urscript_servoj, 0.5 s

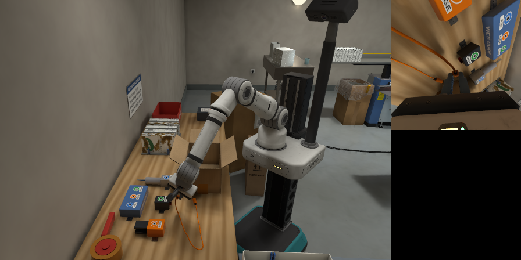R joints -2 53 85 -34 60 6, 637 -90 93, -18 -49 -85, 34 -85 41, 13. Torso joints 549. Base. Camera 1218 620 841, -63 -65 -43, -72 70 -1
servoj([-0.0310, 0.9187, 1.4848, -0.5899, 1.0486, 0.1091])
rq_move(224)
set_torso([0.549])
set_base([0.000, 0.000, 0.0000])

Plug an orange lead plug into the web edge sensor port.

servoj([-0.0309, 0.8823, 1.4533, -0.6181, 0.8445, 0.6399])
rq_move(255)
set_base([0.000, 0.000, 0.0001])
